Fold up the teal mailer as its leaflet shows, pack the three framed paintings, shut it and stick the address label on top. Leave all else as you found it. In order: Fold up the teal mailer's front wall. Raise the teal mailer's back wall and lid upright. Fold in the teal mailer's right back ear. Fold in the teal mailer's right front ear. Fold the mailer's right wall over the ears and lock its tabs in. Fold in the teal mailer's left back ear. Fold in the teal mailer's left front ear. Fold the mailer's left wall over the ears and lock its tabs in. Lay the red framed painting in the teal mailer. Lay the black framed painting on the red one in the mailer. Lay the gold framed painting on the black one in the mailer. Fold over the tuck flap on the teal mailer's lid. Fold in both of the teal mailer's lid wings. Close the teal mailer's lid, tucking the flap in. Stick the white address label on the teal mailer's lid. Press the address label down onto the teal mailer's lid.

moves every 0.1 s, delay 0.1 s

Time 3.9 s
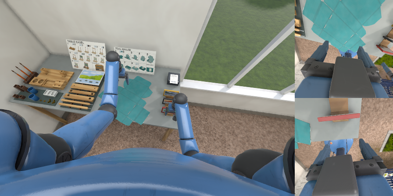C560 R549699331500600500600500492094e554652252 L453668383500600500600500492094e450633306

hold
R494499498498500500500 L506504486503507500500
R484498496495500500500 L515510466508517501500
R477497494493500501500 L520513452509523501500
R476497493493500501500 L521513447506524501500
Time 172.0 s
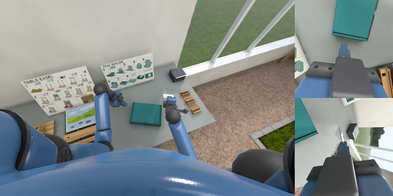C560 R537668349510557582507418556000e561651228 L463680342543590504490509401000e446651264

R447503472497499500500
R449503473497500501500
R454503475497500501500
R463502480497499500500
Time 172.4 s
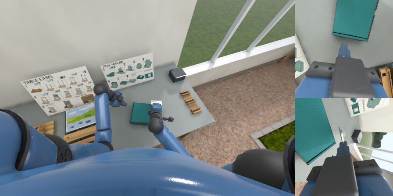C560 R512669335510560579508420559000e563652236 L463680342543590504490509401000e446651264

R478502488
hold
hold
hold
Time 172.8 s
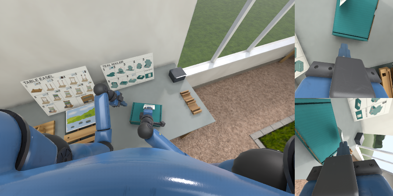C560 R504670331510561578507421561000e561652238 L463680342543590504490509401000e446651264

R499507498498500501500
R499515495497500501500
R499519493495500500500
R499520492494500500500
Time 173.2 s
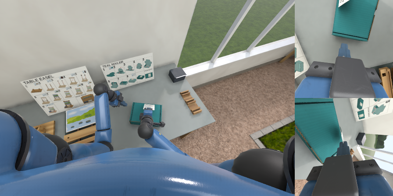C560 R504673330509563577508423563000e561652238 L463680342543590504490509401000e446651264

R499520492493500501500
R499521492492499501500
R499520493493499501500
R499519493494500501500
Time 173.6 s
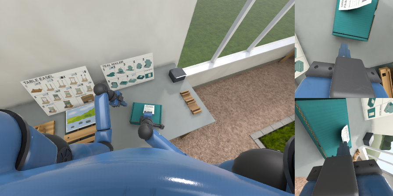C560 R504683326508572569508431572000e562652237 L463680342543590504490509401000e446651264

R500517494495500500500
R500514495496500500514
R500508497
hold
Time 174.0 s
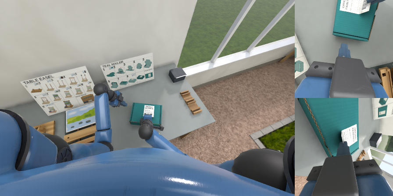C560 R503689324508576565509435575000e562652237 L463680342543590504490509401000e446651264

R500503498
hold
hold
hold
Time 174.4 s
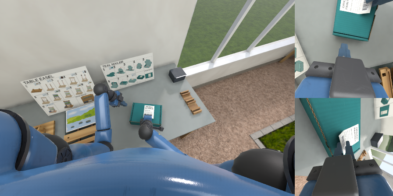C560 R503690323508576564509436576014e562652237 L463680342543590504490509401000e446651264

hold
hold
hold
R500499500
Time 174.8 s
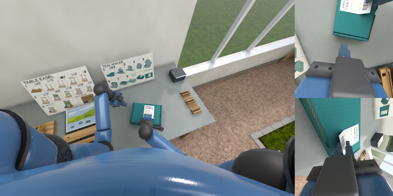C560 R503690324508577564509436576014e562652237 L463680342543590504490509401000e446651264

hold
hold
hold
R499499491498500500500
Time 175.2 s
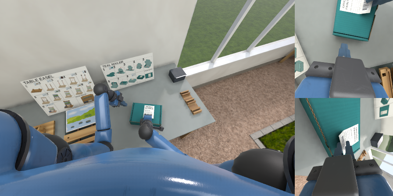C560 R503690324508577564509436576014e562652237 L463680342543590504490509401000e446651264

R498498481495500501500 L504500500500500501500
R497496476494500501500 L526503502500500508500
R498494476493500501500 L549506504500499514500
R500489486491500501500 L559507504500499517500
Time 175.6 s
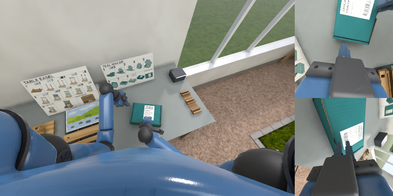C560 R502688314507582557510442581014e565651237 L474682343533594504489508401000e449651265

R504485500488499503500 L560506505500500517500
R512488512487497509500 L559506505500500517500
R521494521489495514500 L555507505501499516500
R526498524491493517500 L539508503501499511500
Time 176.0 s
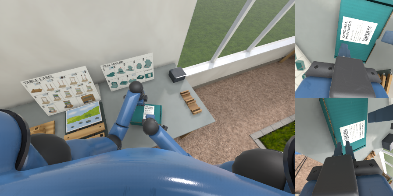C560 R506684316496590543512457590014e562652236 L497685344509599504488505401000e456649271

R528499524492493518500 L521508501500500505500
R527501522493494517500 L511509500500500502500
R520505517495495514500 L505514500500500501500
R513510512497497509500 L501518500
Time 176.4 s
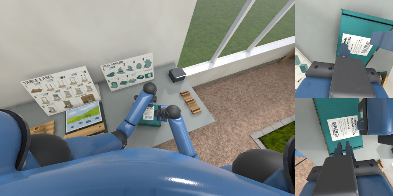C560 R518684327469590531512471595014e558652234 L506689345500600505489505401000e463647276

R506516506498499504500 L500516500
R502519501 L500511500
R501516500 L500505499
R501512500
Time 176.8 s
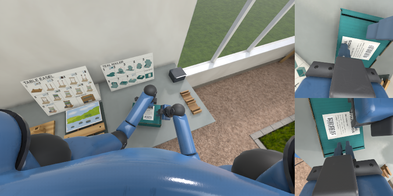C560 R520692329462588528511474596014e557652235 L506694345501600505488505401000e463647276

hold
R500504500
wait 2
R500506500 L500504499
R499508500 L500503499
R499509500 L499503492
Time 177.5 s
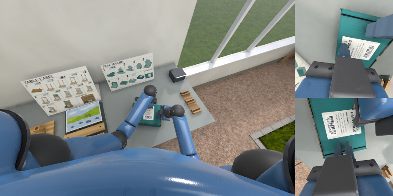C560 R520693329462588529512474596013e557652235 L506694346501600506488506401000e463647276

L498503483
L497504476
L496504473
L495504472
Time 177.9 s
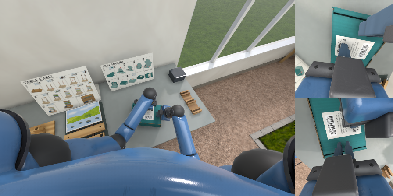C560 R520693329462588529512474596013e557652235 L506694340501600506488506401000e461649271

L496504472
L496504472
L496504473
L496504477
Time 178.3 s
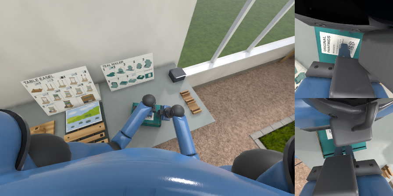C560 R520693329463588529511474596013e557652235 L504695328501600506488506401000e456651263

L497504481
L498503488
hold
L499503498
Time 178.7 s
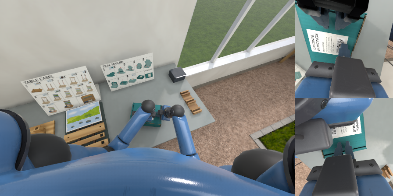C560 R520693329463588529511474596013e557652235 L503695321501600506488506401000e452652258

hold
L498500499499500500530
L496485499
R500506500499500500516 L492470501500498499500
R501491500 L479472504500494497500
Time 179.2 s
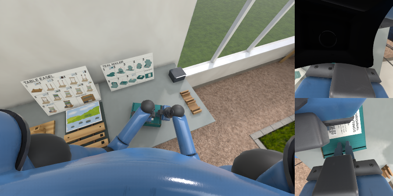C560 R520693329463588529512474596013e557652235 L502692320501600505488506401000e452652257

R504475499499501500500 L465483506501490495500
R512471498499504499500 L453488506502487494500
R523480494497507499500 L445489505502485492500
R537487491495511499500 L441489505502484492500
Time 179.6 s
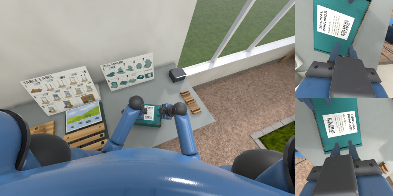C560 R524684328464589528515476596029e556652234 L485682322509599508506508400030e447652248

R548490490494514498500 L442489506502484493500
R553491489493516497500 L445490507502485493500
R553491489493516497500 L448491508502486493500
R550492490493515498500 L453493507502487494500
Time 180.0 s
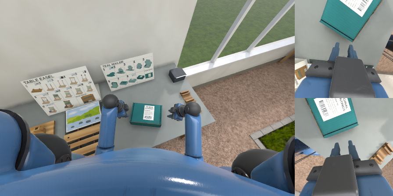C560 R542679324471592527532483593029e554652233 L463678325518598513527508404030e447652244

R547492491494514498500 L462494505502490496500
R542492491494513498500 L478496502501494498500
R534494492495510498500 L492499501
R520497496497506498500
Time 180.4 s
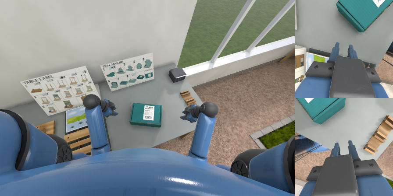C560 R565675318479595523553491584029e553652236 L447675327523596519542508410030e449652245

R507499499
R501500500
L500500500
hold
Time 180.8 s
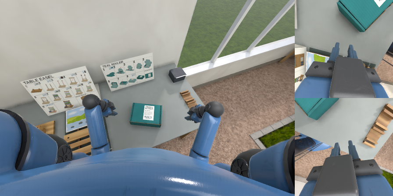C560 R568675318481596522556492583029e553652237 L446675327522596519542508410030e449652245

hold
hold
hold
hold
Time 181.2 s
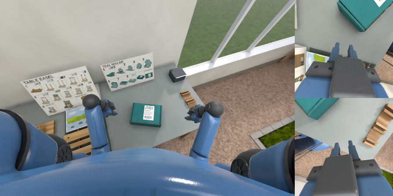C560 R568675318481596522556492583029e553652237 L447675327522596519542508410030e449652245

hold
hold
hold
hold
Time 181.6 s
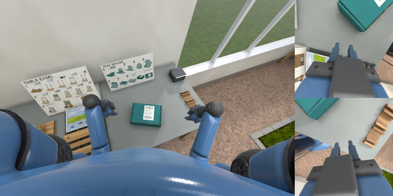C560 R568675318481596522556492583029e553652237 L447675327522596519542508410030e449652245

hold
hold
hold
hold
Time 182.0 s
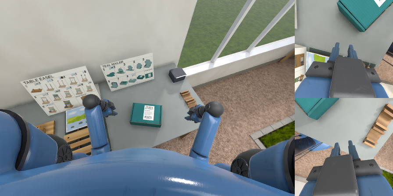C560 R568675318481596522556492583029e553652237 L447675327522596519542508410030e449652245

done
